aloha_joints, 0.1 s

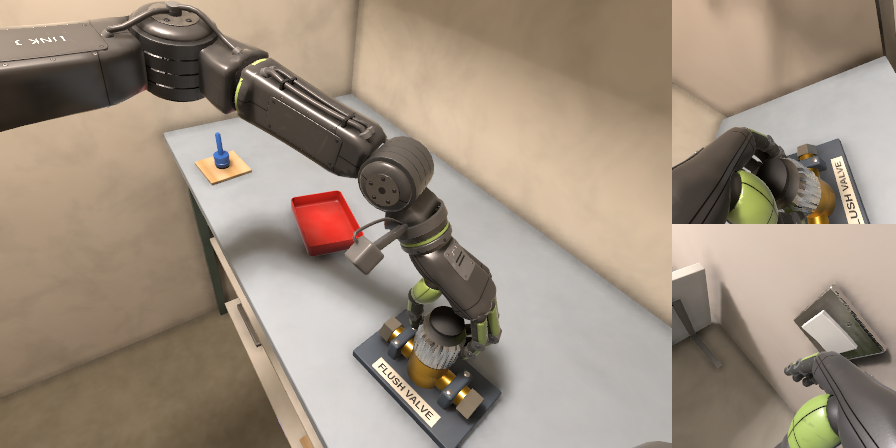R joints 29 7 -4 123 -13 -59 90, 590 -226 1211, 90 42 -7, 43 -87 25, 96, tips 15 -12 123, 21 106 124, 4 106 125, -13 107 122, -28 104 102. L joints 88 20 -103 78 92 -39 -1, 555 -21 929, 0 -1 -100, -51 86 0, 50, tips 14 -15 124, 21 -80 125, 4 -79 125, -13 -73 121, -28 -75 109. Torso joints 447. Camera 290 -188 1359, 37 64 -67, 89 -46 6
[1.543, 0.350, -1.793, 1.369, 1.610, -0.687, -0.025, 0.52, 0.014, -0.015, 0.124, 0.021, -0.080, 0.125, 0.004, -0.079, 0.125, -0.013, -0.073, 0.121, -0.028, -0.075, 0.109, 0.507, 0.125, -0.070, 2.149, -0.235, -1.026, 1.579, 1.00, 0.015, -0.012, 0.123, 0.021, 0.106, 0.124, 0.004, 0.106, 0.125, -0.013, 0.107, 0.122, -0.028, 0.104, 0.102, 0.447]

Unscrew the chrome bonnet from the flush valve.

[1.558, 0.349, -1.810, 1.483, 1.246, -0.737, 0.560, 0.37, 0.019, -0.047, 0.116, 0.020, -0.059, 0.121, 0.005, -0.068, 0.123, -0.013, -0.073, 0.121, -0.028, -0.075, 0.109, 0.508, 0.123, -0.068, 2.151, -0.234, -1.028, 1.576, 1.00, 0.015, -0.012, 0.123, 0.021, 0.106, 0.124, 0.004, 0.106, 0.125, -0.013, 0.107, 0.122, -0.028, 0.104, 0.102, 0.448]
